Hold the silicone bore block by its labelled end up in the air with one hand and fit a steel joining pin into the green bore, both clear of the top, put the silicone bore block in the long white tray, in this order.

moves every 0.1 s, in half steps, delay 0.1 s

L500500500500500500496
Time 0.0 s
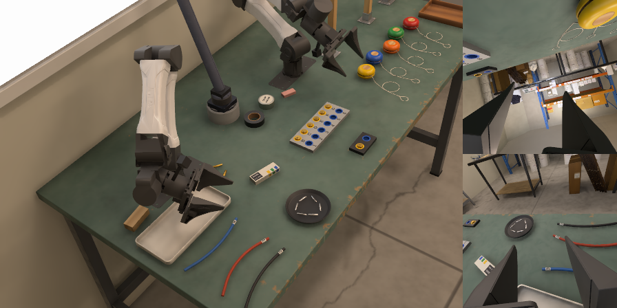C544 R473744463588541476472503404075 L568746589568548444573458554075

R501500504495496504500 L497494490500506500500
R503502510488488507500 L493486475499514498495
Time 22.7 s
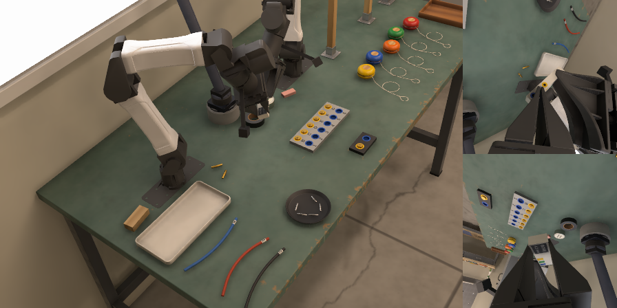C544 R499725518534582546407535507026 L500720529457567439474426438003

hold
hold
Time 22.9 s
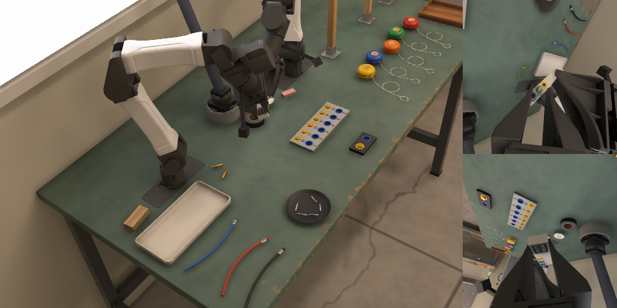C544 R499725518534582546407535507026 L500720529457566439474426438022

L495500504
L502494509
R509494498500504497500 L509488516503506500500
R503500490502510499500 L524482522504504502500
R492508483501520502500 L536476528508498504500
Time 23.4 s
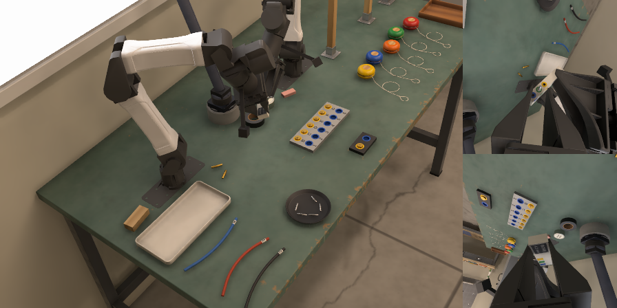C544 R499725518534582546407535507026 L501720529457566439474426438022

R483514475504532502500 L549468531510486510500
R470518467505542504500 L549464535514474515500
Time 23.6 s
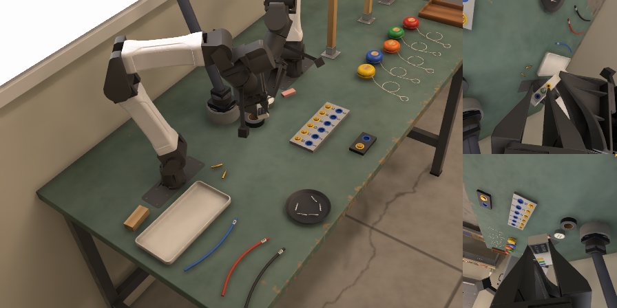C544 R499725518534582546406534509026 L503721530457568441475428435022

R460520460505552504500 L547472539519464518500
R455520457506556505500 L544484545526456521500
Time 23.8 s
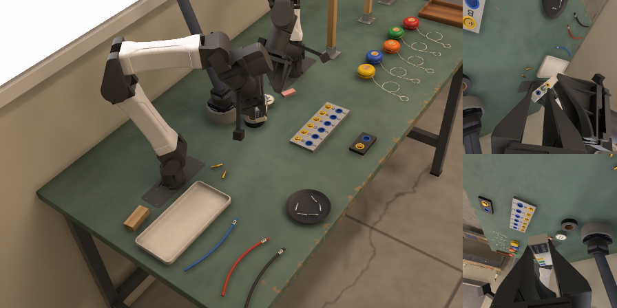C544 R496727516536582544407533516026 L507719532458568440479429433022

R452522453506558505500 L541492547530452520500
R451524452508560507500 L539498548533450520500
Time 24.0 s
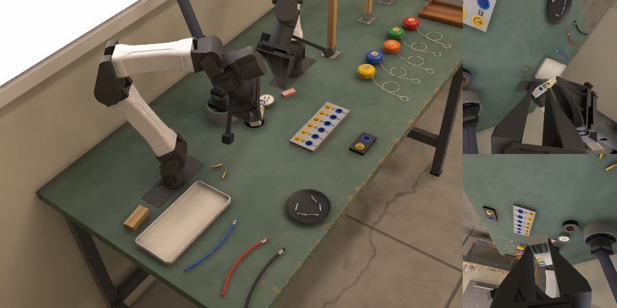C544 R493728514540582541409531527026 L510717534460569440488431429022

R445528454509560508500 L538502547534448522500
R439530456508560511500 L538504547534448522500
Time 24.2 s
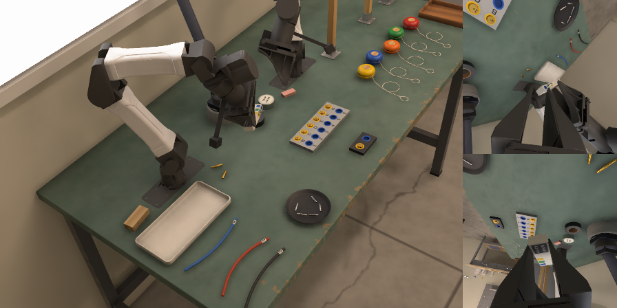C544 R489730510544582537413529539026 L512717537463572441498436423022

R440530457508558511500 L535506546534448522500
R440530457508556511500 L533506547534450522500
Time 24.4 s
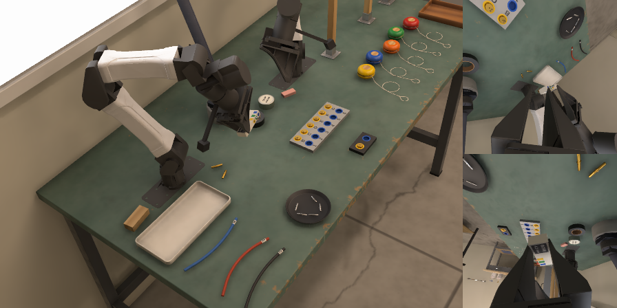C544 R485732507547582532418527551026 L514717539466574442509441420022

R440532457510556513500 L531504547535450523500
R438534461510556513500 L531504547535450523500
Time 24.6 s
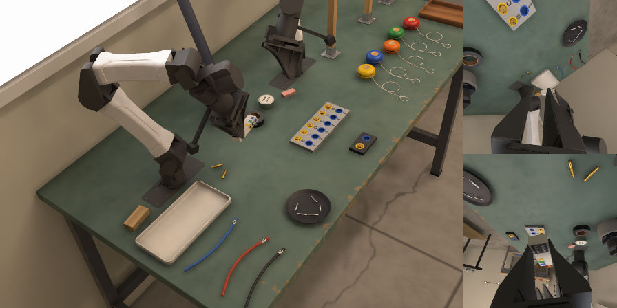C544 R481733504550582528425525562026 L516717542468576443521447418022

R438534464510554513500 L526504548537452525500
R437534467510552513500 L522504549537454525500
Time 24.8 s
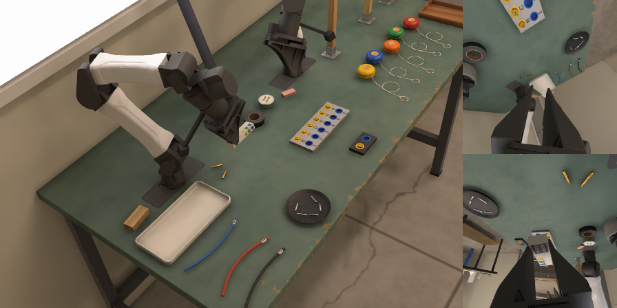C544 R477735501552582522434522572026 L518717545470578445532454417022

R441532472513550510500 L520504550537454525500
R443530475514548509500 L519502548535454526500
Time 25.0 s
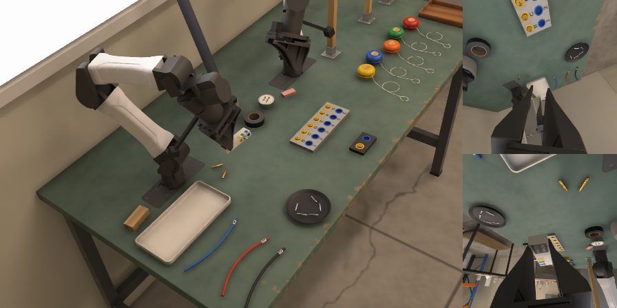C544 R474737498553583517443520580026 L520717547471580448543462418022

R446530475513546508500 L519502548535454526500
R446530475513544508500 L519502548535454526500
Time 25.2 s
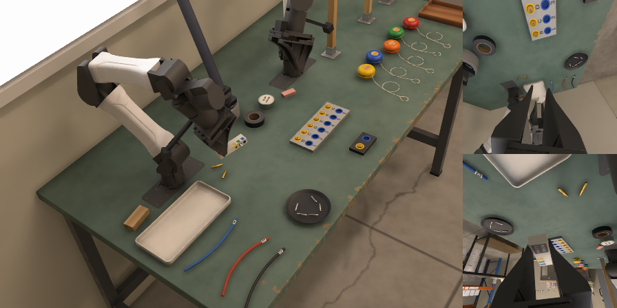C544 R470739495554583512454518587026 L522717550472582451553470421022

R449530476512542506500 L519500546535454526500
R449530473512542506500 L518500544534456525500
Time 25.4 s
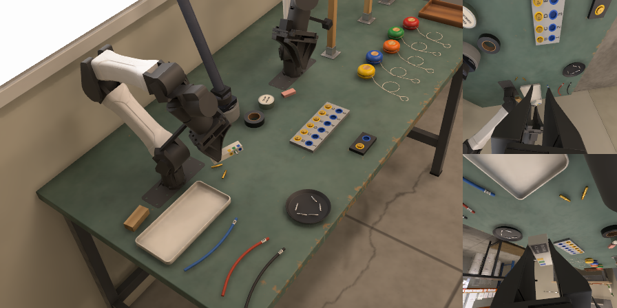C544 R466741492554584506465515592026 L524717553473584453563478425022

R451530472512542506500 L516498541531458524500
R451530469512544506500 L515498536527462522500
